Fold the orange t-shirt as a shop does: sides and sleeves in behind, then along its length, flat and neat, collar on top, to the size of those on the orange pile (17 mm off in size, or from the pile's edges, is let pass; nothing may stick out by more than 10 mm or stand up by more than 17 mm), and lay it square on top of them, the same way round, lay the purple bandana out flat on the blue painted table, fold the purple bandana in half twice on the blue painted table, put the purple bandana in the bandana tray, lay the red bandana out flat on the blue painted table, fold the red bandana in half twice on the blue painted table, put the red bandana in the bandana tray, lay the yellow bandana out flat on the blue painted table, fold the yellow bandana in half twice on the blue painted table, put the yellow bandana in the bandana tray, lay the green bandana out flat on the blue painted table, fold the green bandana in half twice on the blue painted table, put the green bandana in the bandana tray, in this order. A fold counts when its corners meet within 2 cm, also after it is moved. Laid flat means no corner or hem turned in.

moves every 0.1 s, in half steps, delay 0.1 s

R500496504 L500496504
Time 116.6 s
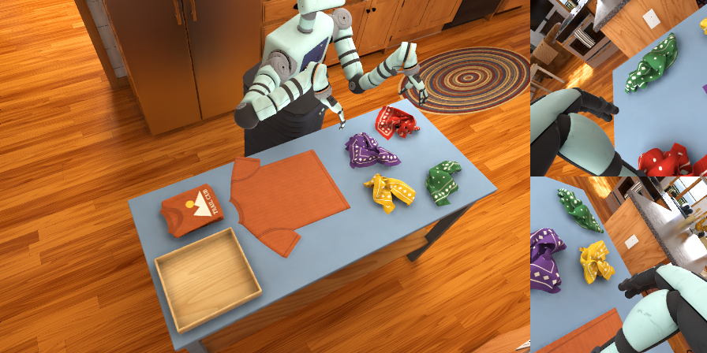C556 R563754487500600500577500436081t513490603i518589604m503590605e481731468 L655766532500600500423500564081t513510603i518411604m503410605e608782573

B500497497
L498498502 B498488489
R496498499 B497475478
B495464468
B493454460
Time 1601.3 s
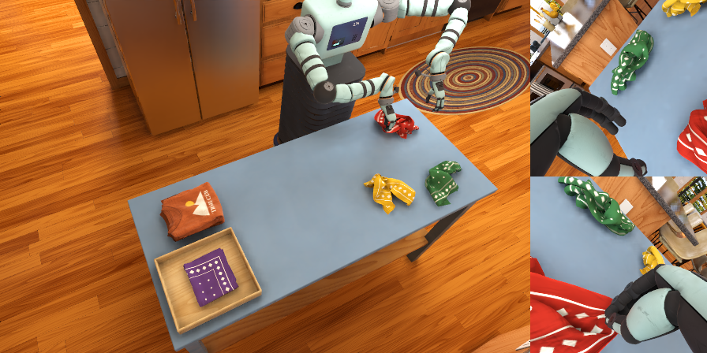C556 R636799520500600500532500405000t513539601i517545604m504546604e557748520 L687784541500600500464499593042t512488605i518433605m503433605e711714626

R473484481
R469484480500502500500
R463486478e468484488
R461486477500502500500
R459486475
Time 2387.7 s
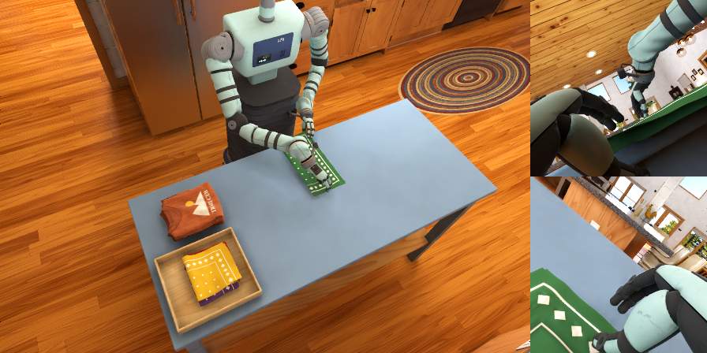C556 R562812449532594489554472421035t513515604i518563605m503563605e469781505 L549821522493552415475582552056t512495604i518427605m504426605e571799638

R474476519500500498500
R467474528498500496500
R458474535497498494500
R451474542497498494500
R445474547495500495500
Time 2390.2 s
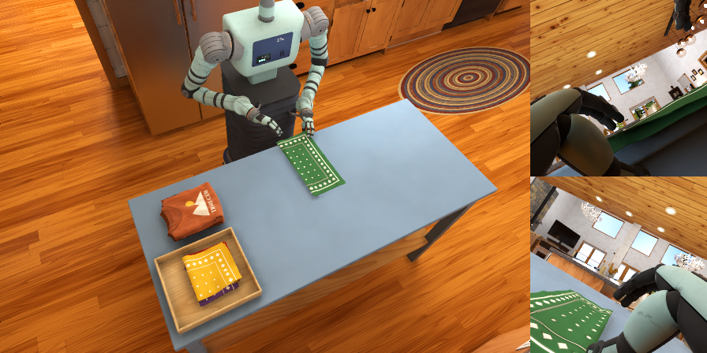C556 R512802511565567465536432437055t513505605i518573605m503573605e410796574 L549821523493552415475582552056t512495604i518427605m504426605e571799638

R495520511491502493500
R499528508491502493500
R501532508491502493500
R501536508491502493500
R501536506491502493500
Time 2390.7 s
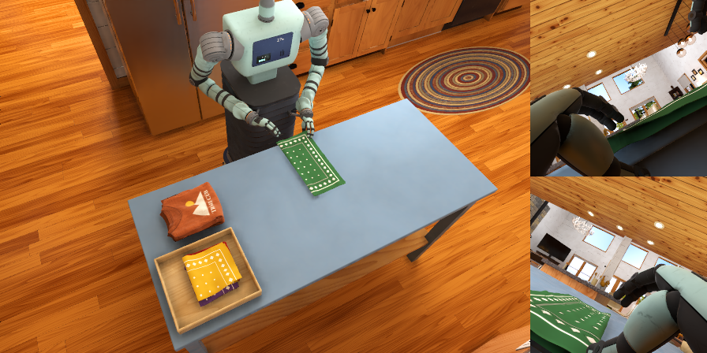C556 R511808514569558458530424443055t513505605i518573605m503573605e419793592 L549821523493552415475582552056t512495604i518427605m504426605e571799638

R503532506493500495500
R503528506494500497500
R502522504496502497500
R504514501
R506506499
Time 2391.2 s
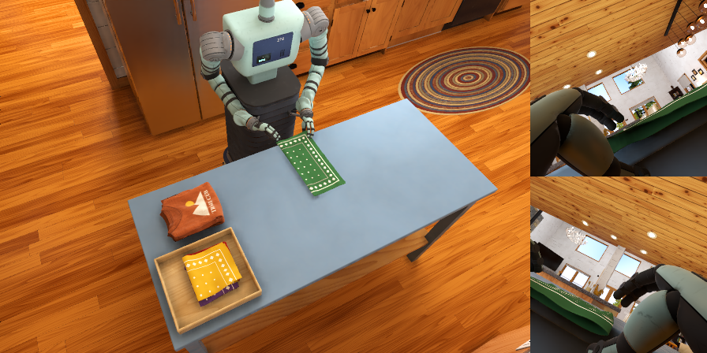C556 R512817515572552453525418448055t513505605i518573605m503573605e432792601 L549821523493552415475582552056t512495604i518427605m504426605e571799638

R508502497 L500496500
R511500493
R513500488 L500494498
R514500484e501514480 L500494498
R516498482e501514474 L500494498
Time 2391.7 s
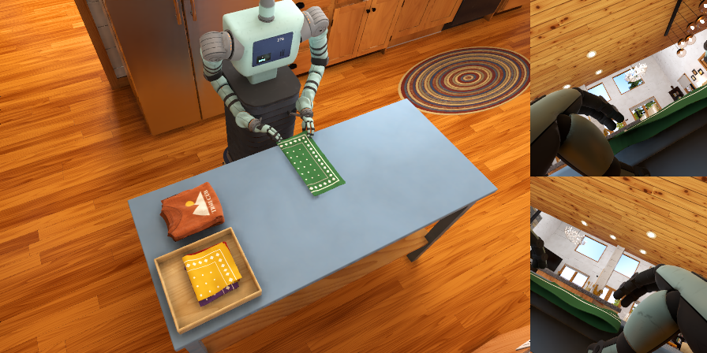C556 R515819514572552453525418448055t513505605i518573605m503573605e434794599 L549821523493552415475582552056t512495604i518427605m504426605e571799638

R516498482e503514475 L500494498
R516498482e505512477 L500492498
R514500484 L500494498
R512498486498500500500 L500494498
R509498491 L500494498
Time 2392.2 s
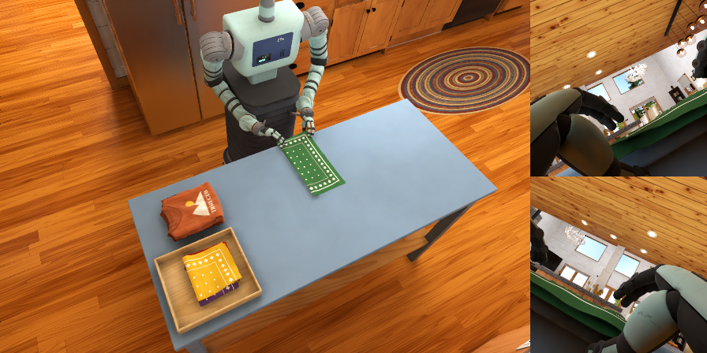C556 R519819509572552453525418448055t513505605i518573605m503573605e435797593 L549820522493552415475582552056t512495604i518427605m504426605e571799638

R505498493
hold
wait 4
R500498498
hold
R500498500
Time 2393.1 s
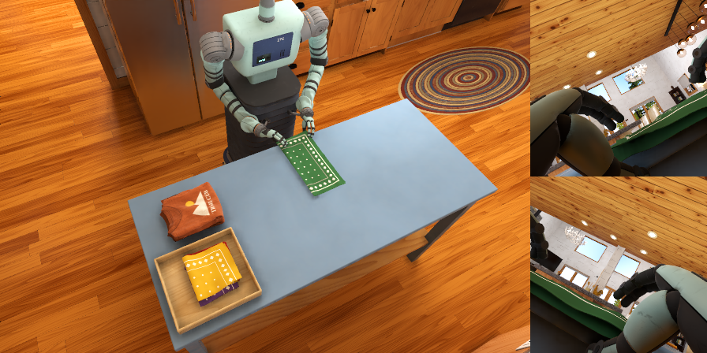C556 R521819508572552453525418448056t513505604i518573605m503573605e436798592 L549819522493552415475582552056t512495604i518427605m504426605e570799638

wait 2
L502496498
R502496498
L500494498498500500500
R500494500500498500500 L500494498t500499501
L500494498
R500496500t500501500 L500492498
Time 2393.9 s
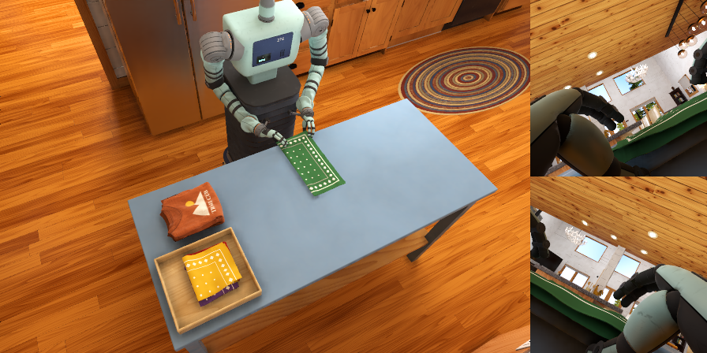C556 R521819508572552453526418449056t513504604i518573605m503573605e436798591 L549818522493551414475582551057t512496604i518427605m504426605e571799638

R500496500 L500492498
R500494500 L500494498t501497500
Rt500502500 L500494500
R498494498 L500494500t500496500
R498494500 L500494498
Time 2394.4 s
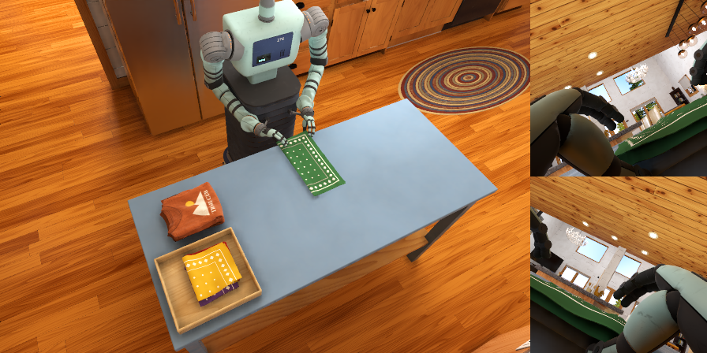C556 R521818508572552454526418449056t513505604i518573605m503573605e436798591 L550817521493551414475582551057t513496605i518427605m504426605e570799639

R498494502 L498492498t500497500
R498494502 L498492500
R498494502t500499500 L498492502t499496500
R498492502t500499500 L498492502
R498492502 L498494502
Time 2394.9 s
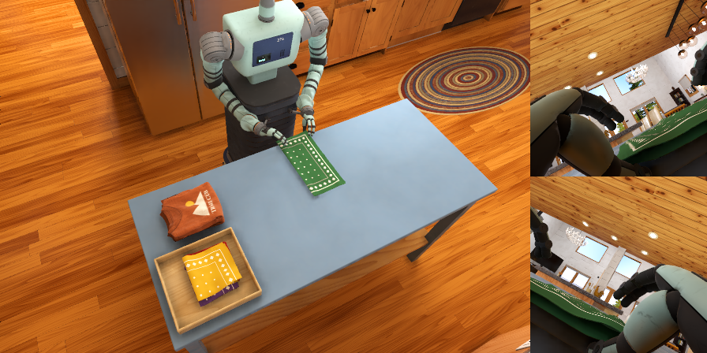C556 R521817508572552454526418449055t513506604i518573605m503573605e435798591 L549816522493551414475582551055t513495605i518427605m504426605e570799639

R498492502 L498494502
R498492502 L498494500t500499500
R498492502 L498492500t500501500
R498492502 L498492502t500502500
R498492502 L498492502
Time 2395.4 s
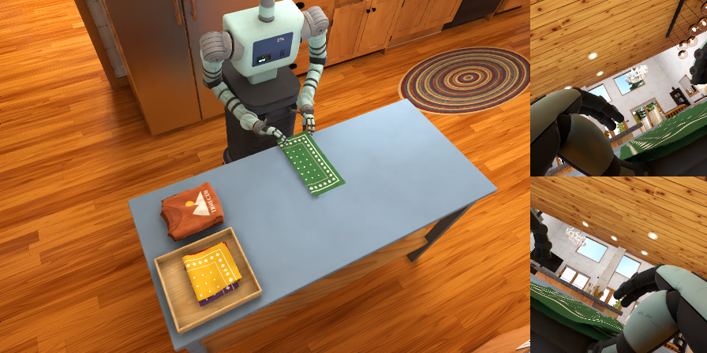C556 R520815509572552454526418449055t513505604i518573605m503573605e434798592 L549815522493551414475582551053t512493605i518427605m504426605e569799640

R500490502
R500490500 L500494500
R500492498 L500492500
R500492498 L500492500
R500492500 L500492500
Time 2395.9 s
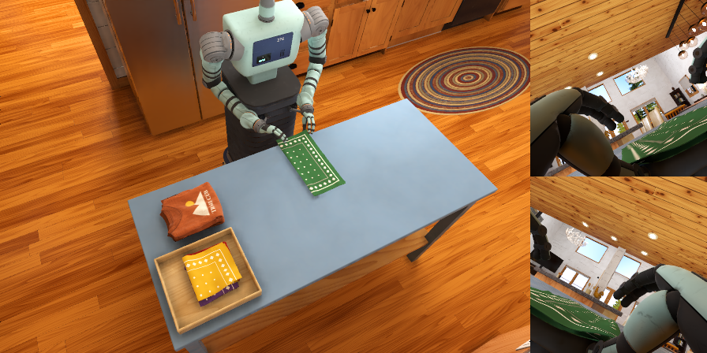C556 R520814509572552454526418449055t513505604i518573605m503573605e433798592 L549813523493551414475582551055t512494605i518427605m504426605e568799641

R500492500 L500492500
R500492498
R500492498 L500496498
L498496498
L498496500
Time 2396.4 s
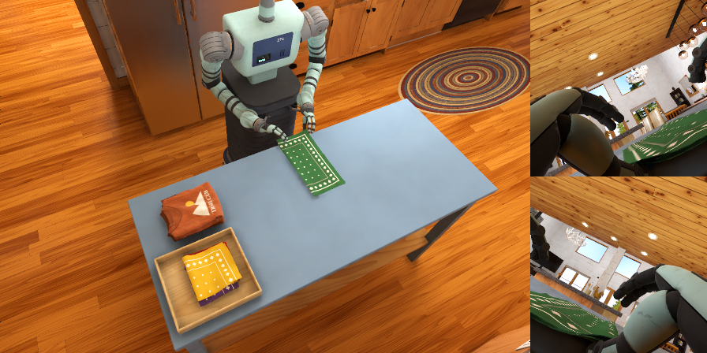C556 R520812509572552454526418449055t513505604i518573605m503573605e432798591 L549812522493551414475582551055t512494605i518427605m504426605e568799641

hold
L500498500
hold
R498500500t500502500i500499500m500499500 Lt500499500i500501500m500501500
R496502502t500507500i500496500m500498500 L498500502t501494500i500505500m500502500
R497502504t500505500i500495500m500495500 L499502504502500500500t500496500m500505500
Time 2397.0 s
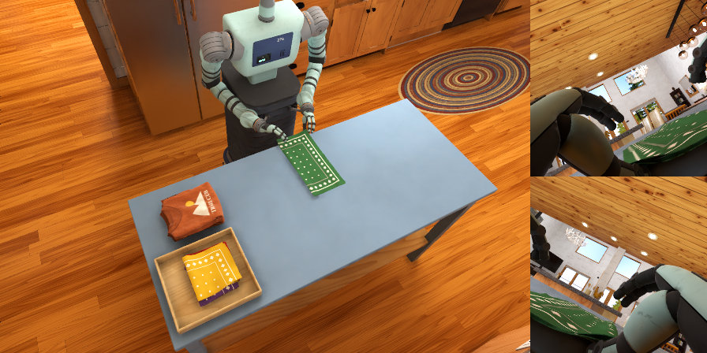C556 R520812509572552454526418449054t513506604i518573605m503573605e432798591 L549812522493551414475582551055t512494605i518427605m504427605e568799641

R499502504t500501500i500499500m500499500 L499502504t500496500i500505500m500505500
R498502502502502500500t500505500i500497500m500497500 L498502502t500496500i500505500m500505500
R498502502t500501500m500498500 L498504502502500502500t500496500m500505500
R500502502504500501500t500504500i500495500m500495500 L498502502504500501500t500496500i500505500m500505500
R500502500t500504500i500495500m500495500 L498502502504500501500t500496500i500504500m500505500
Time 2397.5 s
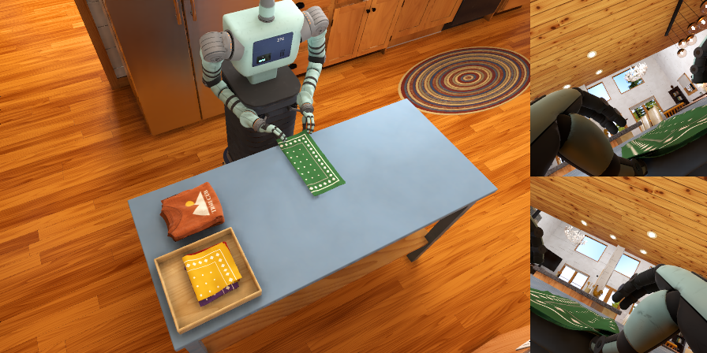C556 R520814510571552454525419447044t513512604i518568605m503569606e433797593 L548814523493553415474581553041t513488605i518434605m504434605e568799642

R498502500504500501500i500495500m500495500 L498502502504500501500t500496500i500505500m500505500
R498502502504500501500t500504500i500495500m500495500 L498502500504500503500t500496500i500505500m500505500
R498502502504500501500t500505500i500495500m500494500 L498502500t500496500i500505500m500505500
R498502502504500501500i500495500m500494500 L498502502504500501500t500495500i500505500m500505500
R498502502504500501500t500508500i500495500m500494500 L499502504504500501500t500495500i500505500m500505500
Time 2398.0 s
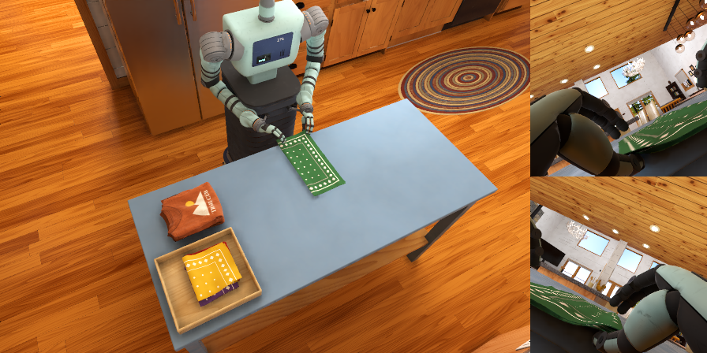C556 R520815510571555456527422444031t513517605i518560605m504561606e431797592 L548815524492556417473578556028t513482605i518442605m504441605e565799643

R498502502504500503500t500504500i500495500m500494500 L498502502504500501500t500495500i500505500m500505500
Rt500504500i500495500m500494500 L498502502t500495500e480500504
Rt500504500i500496500 Lt500499500i500501500m499500500e486500504
Rt500504499i500498499m500499499 Lt500495499i500504499m500502499
Rt500509498i500495499m500497499 Lt500498500i500501500m500501500
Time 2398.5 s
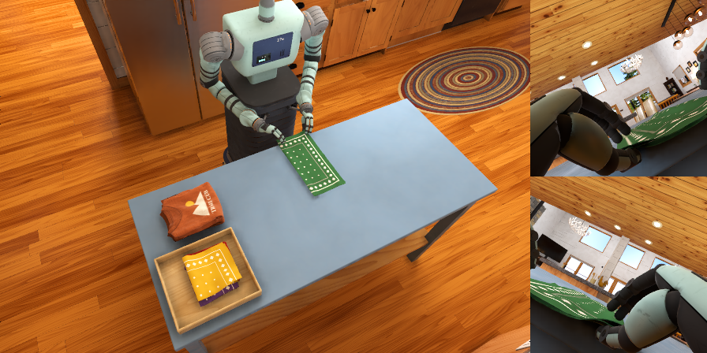C556 R519816511570558457528423442017t513524605i517554605m504553606e430797591 L548816525491558419472577558018t513477605i518447605m503446605e562798644

Rt499502500i500499500m500499500 Lt500497499i500502499
R500500500t500502500i500498500m500498500 Lt500493498i500504499m500502499
Rt500498501i500501500m500500501 Lt500498500i500501500m500501500
Lt500495499i500503500m500502500
R498498502t500503500i500497500m500495500 L500500500t500500501i500501501m500504501
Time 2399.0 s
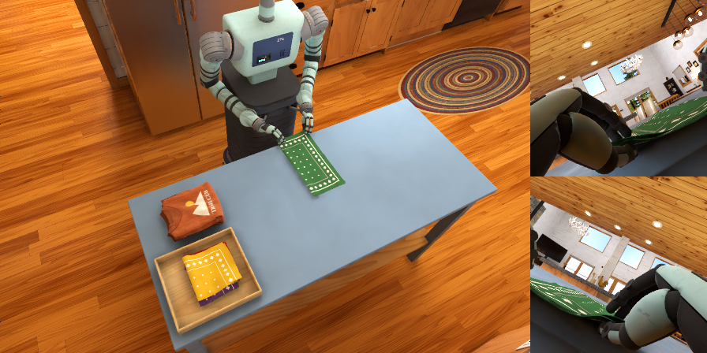C556 R519816511570558457528423442011t513527604i517551605m504551605e430797592 L548816525491558419472577558009t513471604i518450605m504448605e562798644

R498502502t500504500 L498502502t500498501i500503501
R498504502t500505500m500494499 L499502504i500503501m500505500
R497502504t500504500i500496500m500494499 L499502504t500497501i500505500m500506500
R499500504t500504500m500495500 L498502502t500495500i500506499
Rt500504500i500496500m500495500 Lt500494500i500507499m500505500
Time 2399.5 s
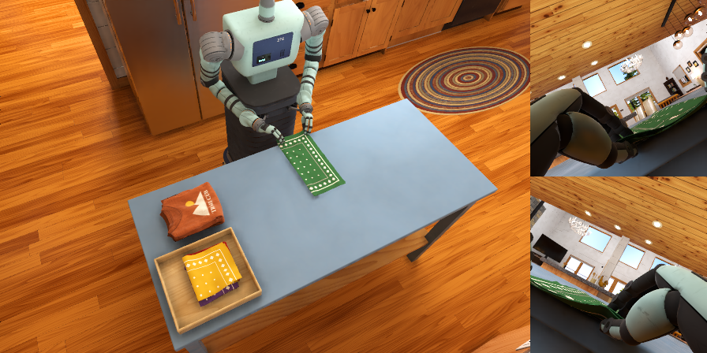C556 R519817512570557457528423442003t513531605i517548605m503545605e430797593 L548817525491558419472577558002t513469605i518455606m504454606e563798644

R498500500t500505500i500496501m500494500 L498500500t500493500m500507499
Rt500507499i500495500m500499499 Lt500492499i500505499m500502499
Rt500508499i500494499 L500498500502500502500t500491498i499504499m500505498
Rt500506499i500494498m500497498 Lt501482495i498509497m500509497
Rt500510497m500493498 Lt502477492i498513494m501511495
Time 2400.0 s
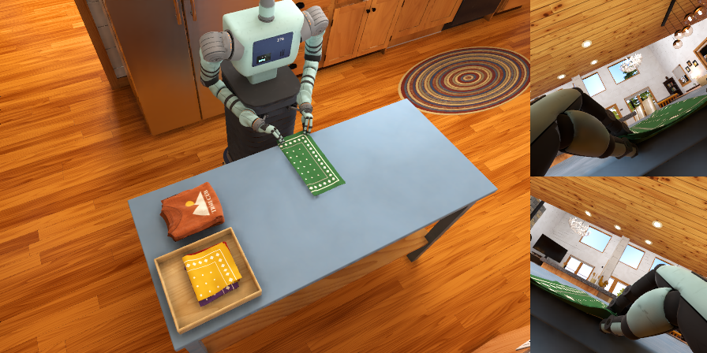C556 R519817512570557457528423442001t513532606i518544606m503546607e430797593 L547817526491558419471576558000t512468606i518457606m503454607e562798645

Rt501516494i499491496m501490496 Lt502476492m501511495
Rt502520492i498488495m501489495 Lt503477492
Rm501489495 Li502515494
hold
hold
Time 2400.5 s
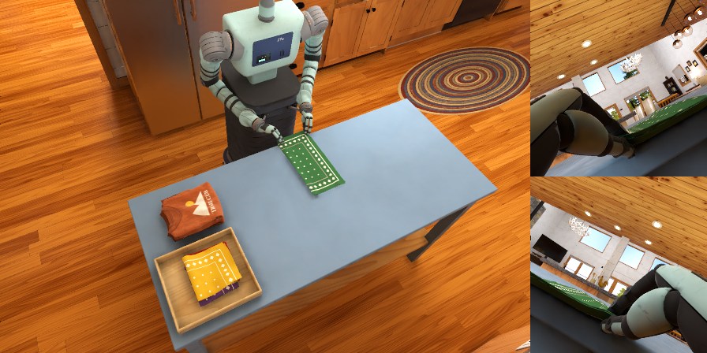C556 R519817512570557457528423442000t512532606i515544606m503546607e430797593 L547817526491558419472576558000t510467606i515456606m503455607e562798645

L500502498
R502498498 L500500498
R501496496504500501500 L502496498
R503490494506500503500 L503492494504498501500e484502500
R503486492506498503500 L505488491508498503500e470504500
R505480489508498503500 L507478489507500505500e483504496
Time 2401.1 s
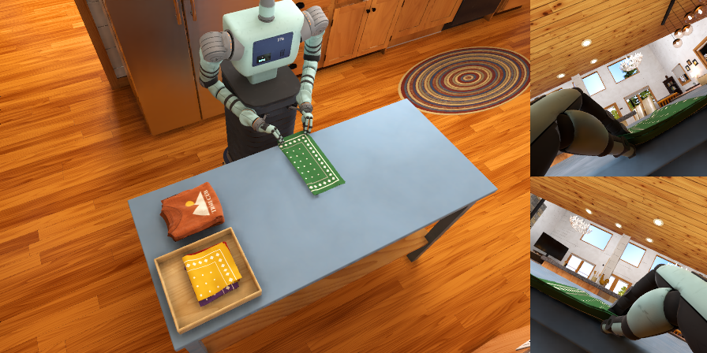C556 R519816511569559458529425441000t511532606i515544606m502545607e429797591 L548816525491559420471575559000t510467606i516457606m503456607e560798645

R504476487511500505500 L506472487507500505500t503483495i500511496m501507497e519502490
R506474487511500505500 L506474485511500505500t503485496i501509497e544502480
R508474487511500505500 L506476487513500504500t503486496e556502477
R508474487511500507500 L506476487511500505500e557500473
R508472485511500507500e487508441 L506474487511500505500t502485496i498508497e553500469
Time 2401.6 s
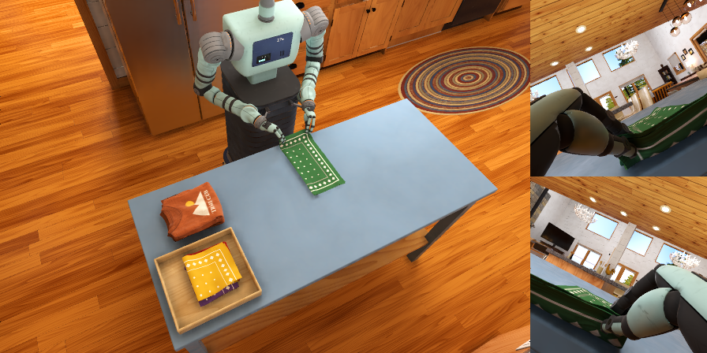C556 R521810508567566465532432434000t512532605i515544606m502544607e423800579 L549810522488566425467568565000t511468606i519458606m504458607e566799641

R508470481511500505500 L508470483511500507500e546500464
R509468479511500505500 L509468479511500507500
R511466476511500507500 L511466476513500506500
R513466474513500506500 L513466476513500506500
R513466474513500506500 L513468476513500506500
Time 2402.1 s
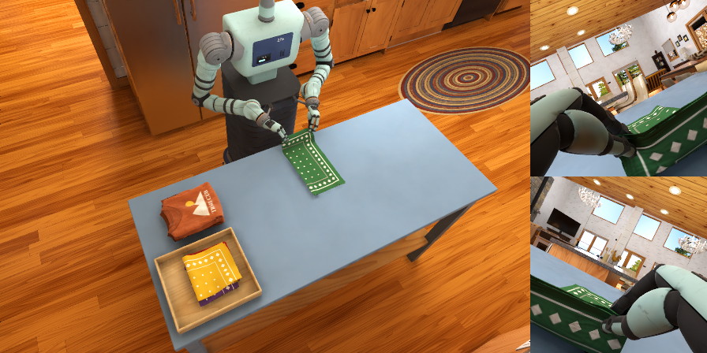C556 R523803503563573472536441427000t512532605i515544606m502544607e423802563 L552803517485573433464559572000t511468606i518458606m504457607e578799630

R513466476513500506500 L513468476513500506500
R511470476513500506500 L511470476513500506500
R511472474513500506500 L511470476513500506500
R511470476515500508500 L511470476515500508500
R511470476515500508500 L511472476517500508500
